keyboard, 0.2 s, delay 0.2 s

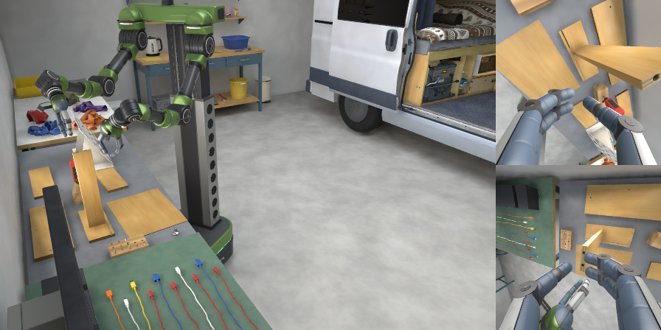R -740 573 1526, 24 93 -29, -60 37 71, 18, tips 0 -18 146, 12 17 147, -12 17 147. L -609 688 1584, -27 96 11, -96 -27 1, 12, tips 0 15 145, 12 -14 146, -12 -15 146. Base. Camera 1045, 0 43 90, 100 1 0

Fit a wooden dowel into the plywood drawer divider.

R> x1 L> d4 f34 s29 q4 l2 z3
